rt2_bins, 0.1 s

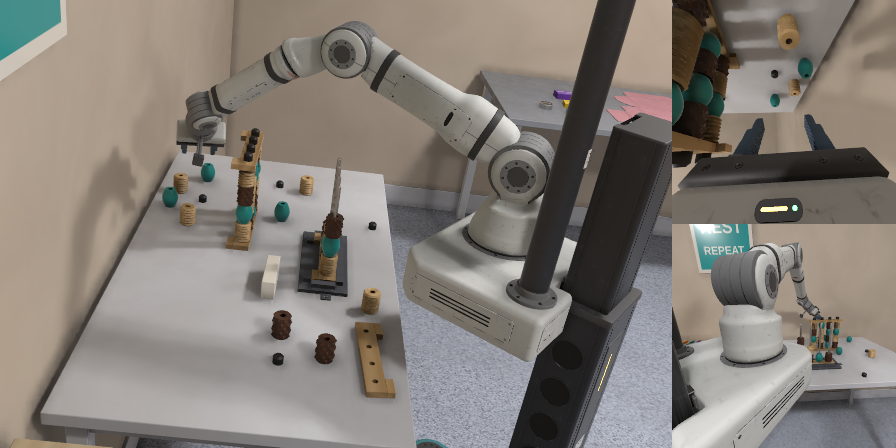R 834 125 206, 56 -45 -70, 63 77 1, 57. Base. Camera -448 1270 916, 52 -72 -46, -76 -63 12

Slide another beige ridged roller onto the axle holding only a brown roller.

0 129 133 112 128 130 124 122 128 128 128
